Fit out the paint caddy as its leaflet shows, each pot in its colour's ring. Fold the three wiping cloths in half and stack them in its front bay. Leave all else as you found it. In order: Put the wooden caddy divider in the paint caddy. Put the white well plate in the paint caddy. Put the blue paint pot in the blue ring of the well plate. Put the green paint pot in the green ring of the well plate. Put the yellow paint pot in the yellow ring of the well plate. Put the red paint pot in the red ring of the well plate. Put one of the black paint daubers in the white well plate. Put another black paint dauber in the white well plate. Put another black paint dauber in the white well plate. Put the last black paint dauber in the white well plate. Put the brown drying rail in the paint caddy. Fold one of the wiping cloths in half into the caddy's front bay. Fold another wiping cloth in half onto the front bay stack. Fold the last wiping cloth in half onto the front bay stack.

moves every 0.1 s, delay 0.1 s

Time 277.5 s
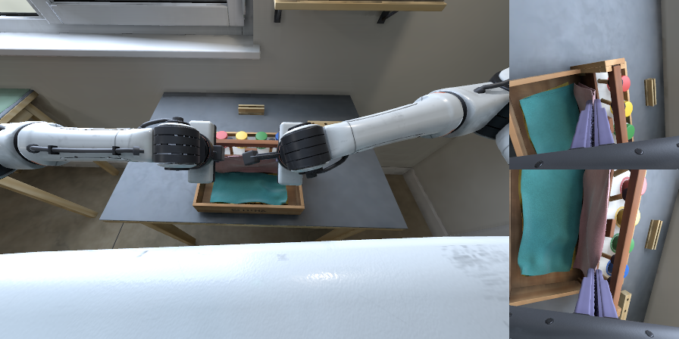C558 R520608326502584554503446584002e592540300 L472608327502584555503445584003e396550288 E498558

R500508491499500500500 L500509491
R500509491 L500509491499500500500
R500509491498500500500 L500509490
R500508490 L500509490499500500500
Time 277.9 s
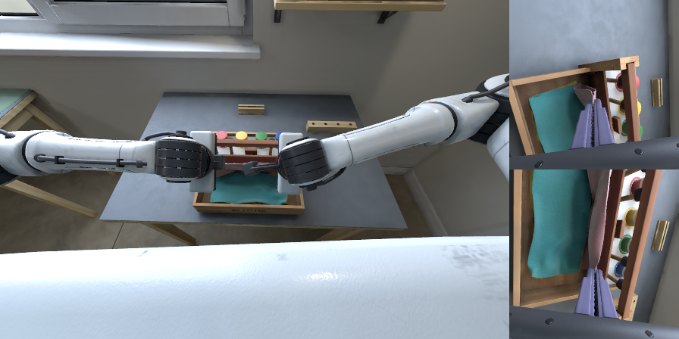C558 R519612322502585553503447585002e591543300 L472612323502585553503447585003e396553288 E498558

R500508490499500500500 L500508491499500500500
R500509491499500500500 L500508491498500500500
R499509491 L499509490
R499509490499500500500 L499509490499500500500
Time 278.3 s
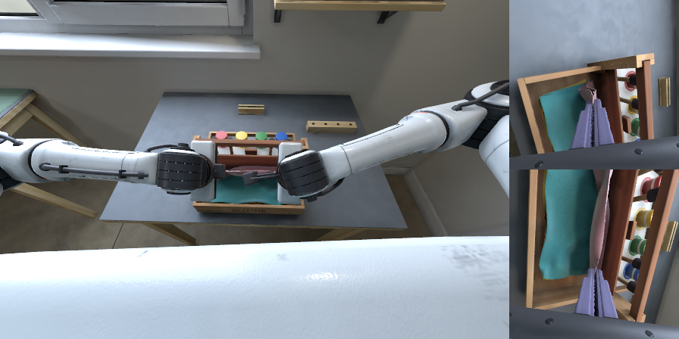C558 R519616318502586552503448586002e590546300 L472616319502586551503448586003e396555287 E498558

R500508490 L500508491499500500500
R500508491498500500500 L500509491e501501500
R500509491 L500509491499500500500e501502500
R500509491499500500500 L500508491499500500500
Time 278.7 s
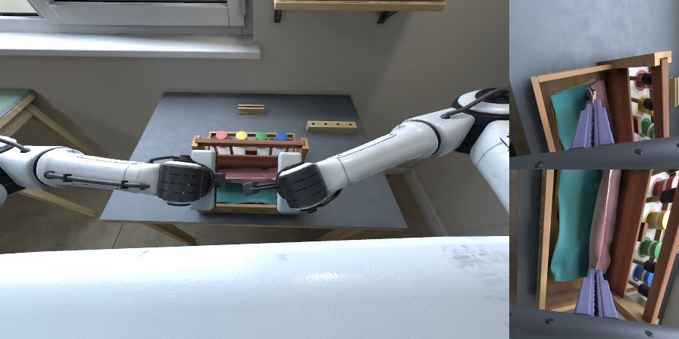C558 R519620313502587550503450587002e589549300 L472620315502586551503449586003e396557286 E498558

R500508490499500500500 L500508490498500500500
R500508490499500500500e497502501 L500508490
R500508490498500500500 L500508490498500500500
R500506490496500500500 L499507489496500501500
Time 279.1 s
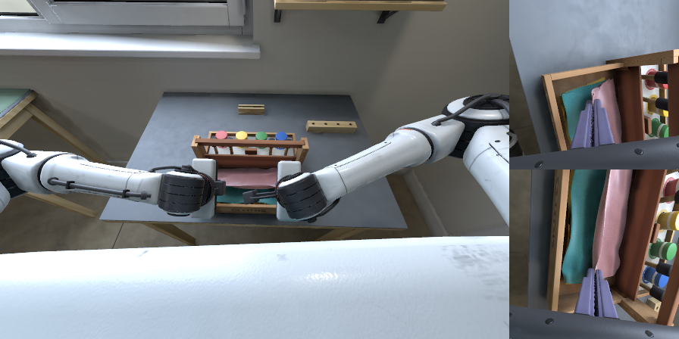C558 R519624309502587549503451587002e588550300 L472624310502587548503451587003e396559285 E498558

R500505489494500500500 L499505489494500501500
R500504491492500500500 L500503492493500500500
R499503494491500500500 L500503494491500500500
R499502495490500501500 L500502495490500500500
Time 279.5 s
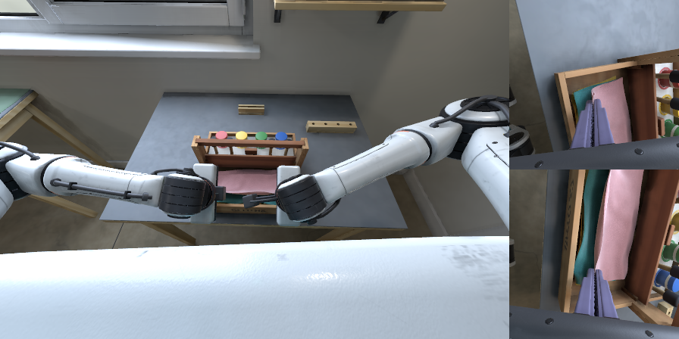C558 R519626305502592539503460592002e589551300 L472626306501592540503460592003e396559286 E498558

R500502495490500501500 L500502495490500500500
R500502496490500500500 L500502496490500500500
R500503496490500500500 L500503496490500500500
R500503496491500501500 L500503496491500500500
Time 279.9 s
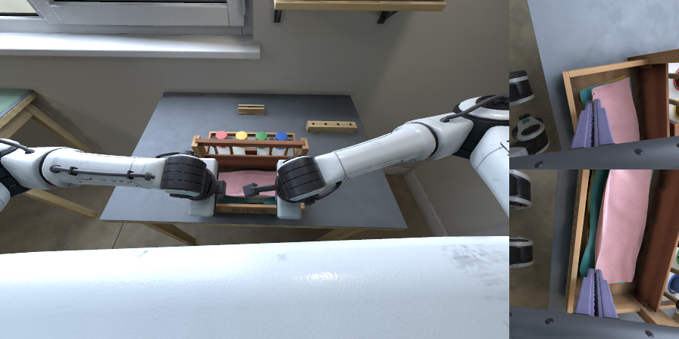C558 R519627303501597525503475597002e591549299 L472627304501597525503475597003e396558286 E498558

R501503497492500500500 L500502496492500500500
R500502497493500500500 L500501498493500500500
R499501498495500501500 L500502498494500500500
R500501499497500500500
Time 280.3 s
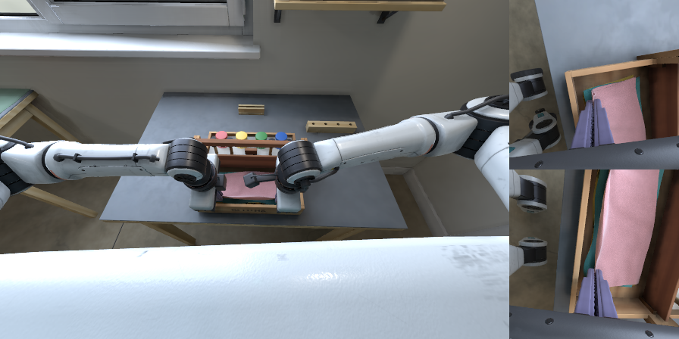C558 R519628301500599514504486599002e593549298 L472628303501599513503486599003e396557287 E498558

hold
hold
hold
R500500500500500500515 L500500500500500500514
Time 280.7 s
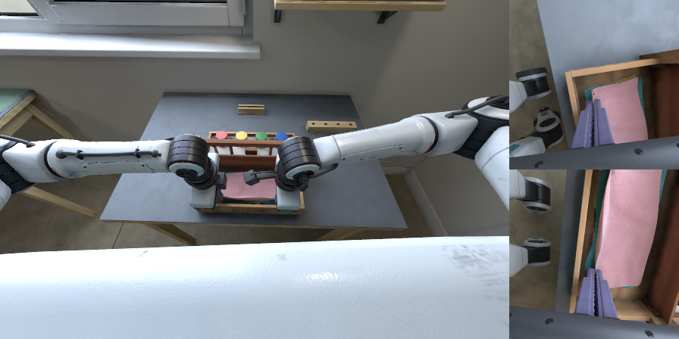C558 R519628301501599512503488599002e593549298 L472628303501599512503488599003e396557287 E498558

R500500500500500500512 L500500500500500500512
hold
hold
hold
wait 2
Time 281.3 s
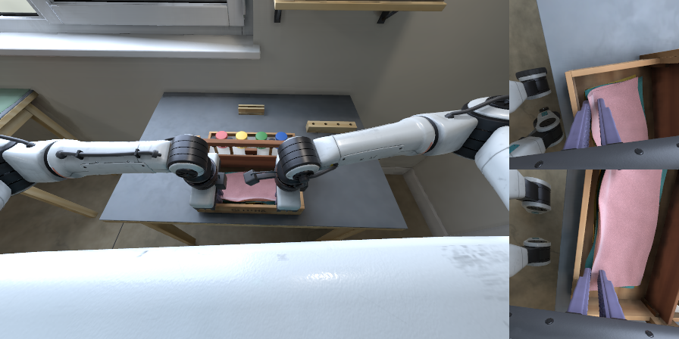C558 R519628301501599512503488599014e593549299 L472628303501599512503488599015e396557287 E498558

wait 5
R500498500 L500498500
R500495500 L500495500
R500491501 L500491501499501501500
R500488501 L500488501
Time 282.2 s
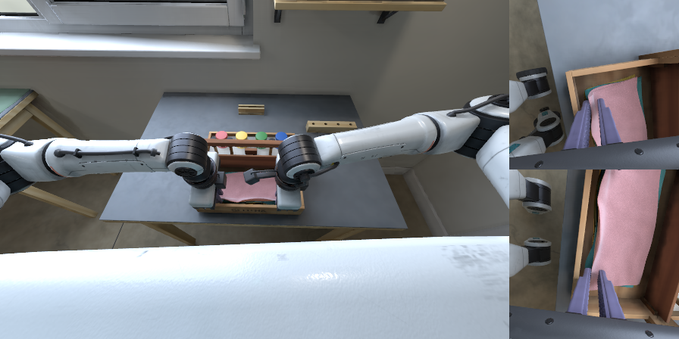C558 R519626301501599512504488599014e593548299 L472626303500599512504488599015e397556287 E498558

R500484501499500500500 L500484501499500500500
R500479501498500500500 L500479501498500500500
R500475502498500500500 L500475502498500500500
R501472503498500500500 L500472503498500500500
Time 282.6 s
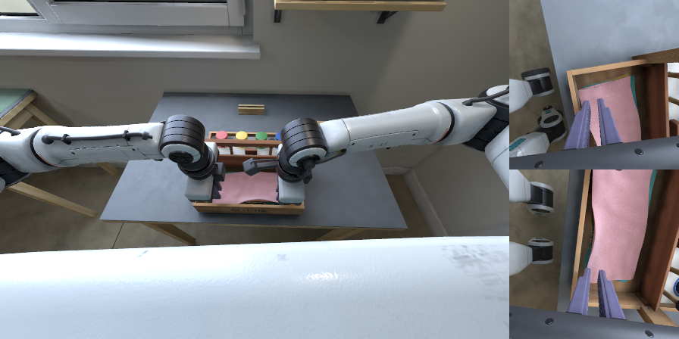C558 R519617302500600510503490599014e593544299 L472617303500600509504491599015e397552289 E498558

R500472502497500500500 L500471502498500500500
R500474502 L500473502498500500500e502483505
R500477502498500500500 L500477502498500501500
R501480502 L500480501498500501500
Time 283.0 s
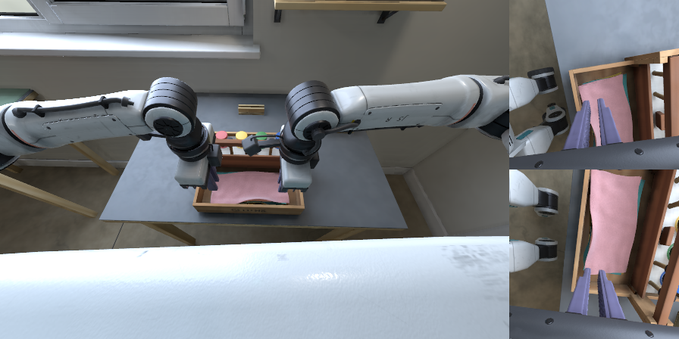C558 R519605303500600507503493600014e594538299 L472605304500600507504493600015e397545291 E498558

R500486501499500500500 L500486501
Re500492501
R500499500
hold
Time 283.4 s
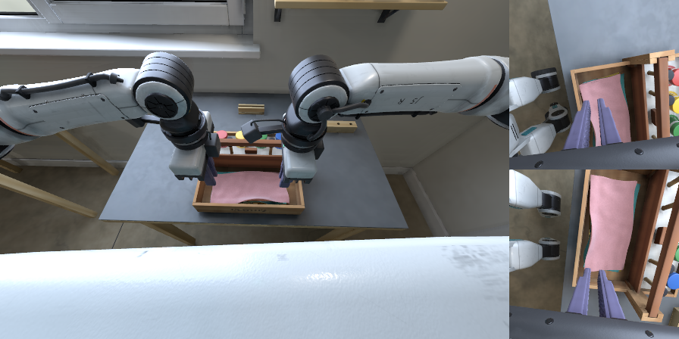C558 R519600303500600506503494600014e594534299 L472600304500600506504494600015e398543291 E498558

hold
R503497499500500500540 L498497499499500500540
R507493498499500500540 L494493498499500500540
R510489497499499500540 L491489497500499500540
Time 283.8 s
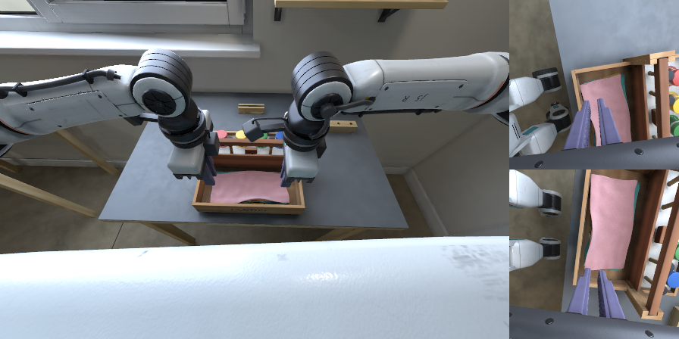C558 R521599303500600505503495600014e596533299 L470599304500600505504495600015e397542291 E498558

R513487495499499500540 L490487496500499499540
R517483494499500500540 L487485495499500499540
R521481494499500500540 L483484494499500500540
R525483494499500500540 L480484494499499500540
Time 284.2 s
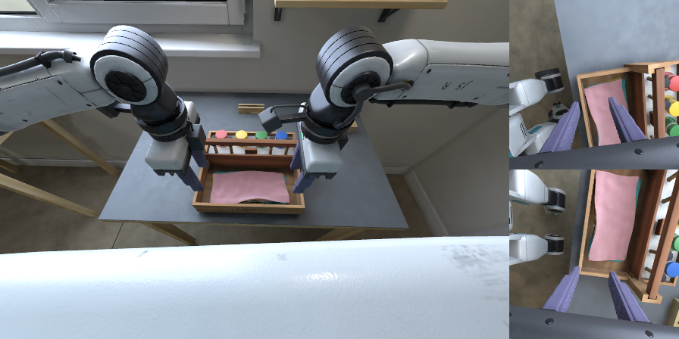C558 R528591300499600504503496600073e603530294 L464592302501600504503496600055e391539287 E498558

R527486494499500499540 L478485494499499500540
R529489495499500499534 L476488494499500500540
R530492497 L474491494498500501540
R531495498499500500500 L473493495498500501534
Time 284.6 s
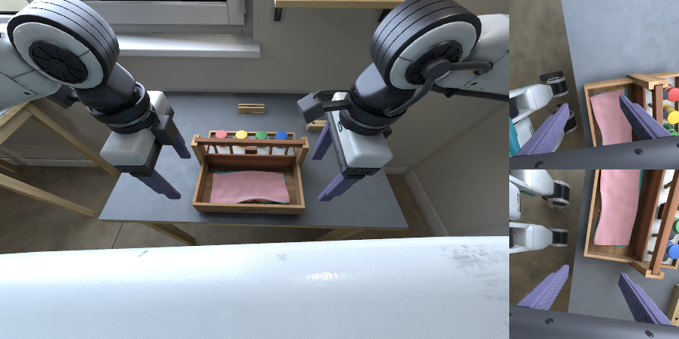C558 R541586298500600503503497600100e615528285 L454587299501600503502497600096e383537279 E498558

R531496498 L472495495
R531496497499500499500 L472495495
R531496497499500499500 L472496495499500500500
R532496497 L472496495
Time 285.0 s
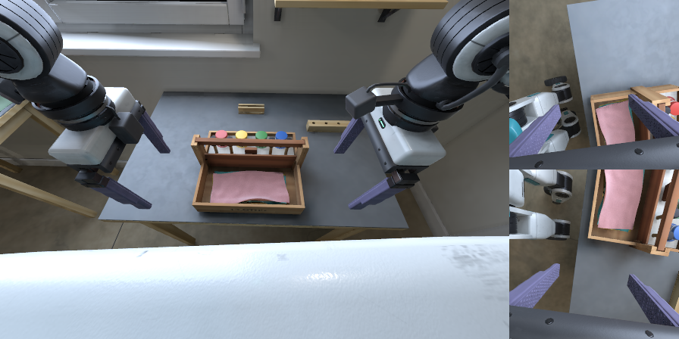C558 R555584297500600502502498600128e625530272 L441584297501600502503498600128e374536268 E498558

R532496497 L473496496
R529496498499500499500 L476496496499500501500
R526497498 L478497496
R524498498499500500500 L480497497
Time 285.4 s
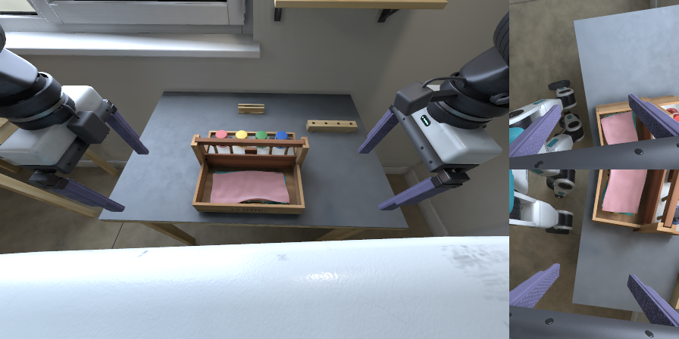C558 R568583296500600501502499600128e632531259 L430583295501600500503500600128e368535257 E498558

R521497498 L483497497
R517497499 L486498498
R514498499 L488498498499500500500
R512499499 L489498498
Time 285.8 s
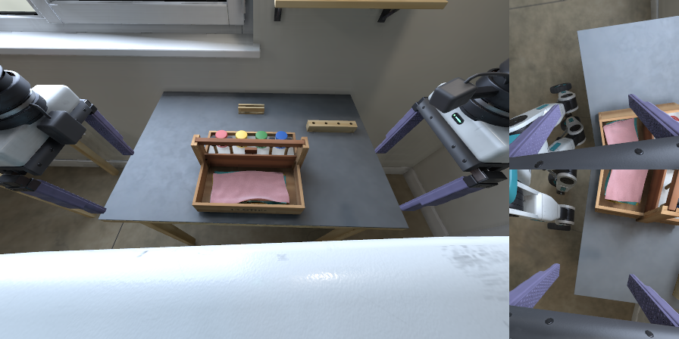C558 R576581295499600500502500600128e635531250 L424581294501600500503500600128e366535250 E498558

R510499499 L491499498
L495500499
R502500500
hold
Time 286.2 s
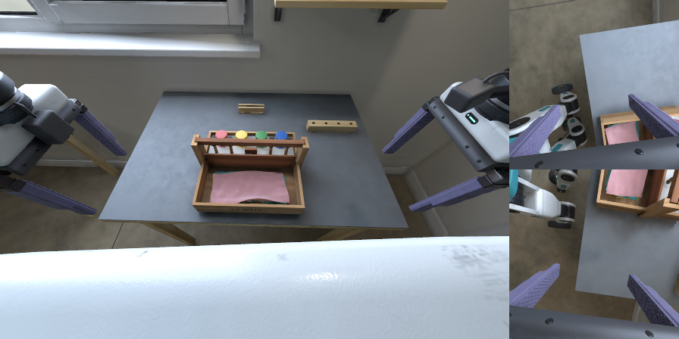C558 R578581295499600500502500600128e635531248 L421581294501600500502500600128e365534248 E498558

hold
hold
hold
hold
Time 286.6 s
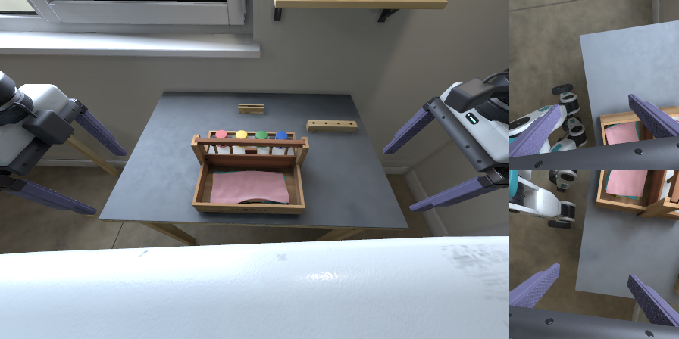C558 R579581295500600500502500600128e635531248 L421581294500600500502500600128e365534248 E498558

hold
hold
hold
hold
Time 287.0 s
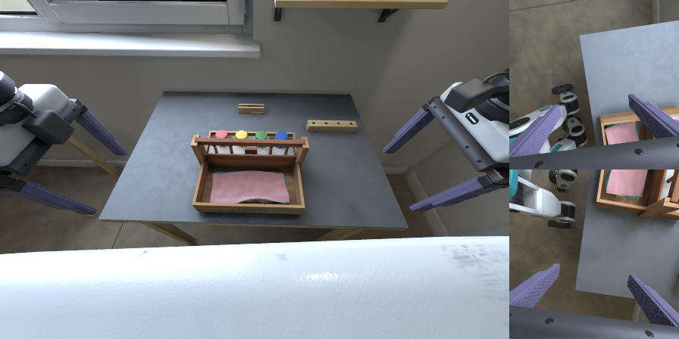C558 R579581295500600500502500600128e635531248 L421581294500600500502500600128e365534248 E498558

done
